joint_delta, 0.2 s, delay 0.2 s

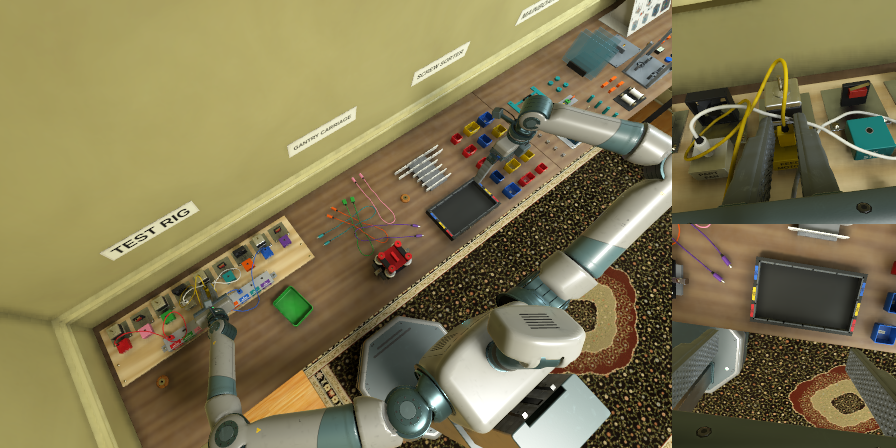R joints -6 124 16 112 125 -84 27, 439 -460 402, 0 0 -100, 0 -100 0, 128. L joints 75 66 -104 84 17 -17 80, 770 552 67, 84 0 -55, 0 -100 0, 20. Torso joints 694. Base. Camera 246 324 1353, 32 -24 -92, -59 -81 0

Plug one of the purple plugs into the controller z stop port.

R506498498503500498502500 L566543459572558471453500 B500500500
